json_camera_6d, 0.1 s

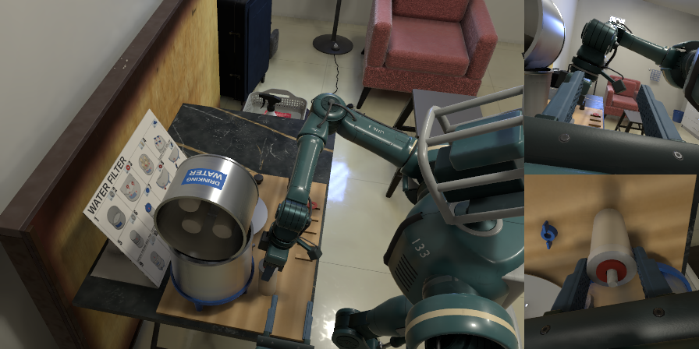R 16 232 1181, -24 68 70, -19 67 -72, 49. L 61 266 963, 19 -88 44, 98 15 -11, 61. Base. Camera 1836, 3 -73 -69
{"right": {"position": [0.016, 0.232, 1.181], "rotation": [0.951, 0.308, 0.030, -0.194, 0.669, -0.718], "gripper": 0.049}, "left": {"position": [0.061, 0.266, 0.963], "rotation": [-0.035, -0.448, -0.893, 0.982, 0.151, -0.114], "gripper": 0.061}, "base": [0.000, 0.000, 0.000]}

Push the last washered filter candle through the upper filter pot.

{"right": {"position": [0.018, 0.211, 1.160], "rotation": [0.950, 0.312, 0.024, -0.192, 0.642, -0.742], "gripper": 0.039}, "left": {"position": [0.060, 0.266, 0.963], "rotation": [-0.036, -0.448, -0.893, 0.982, 0.150, -0.115], "gripper": 0.061}, "base": [0.000, 0.000, 0.000]}
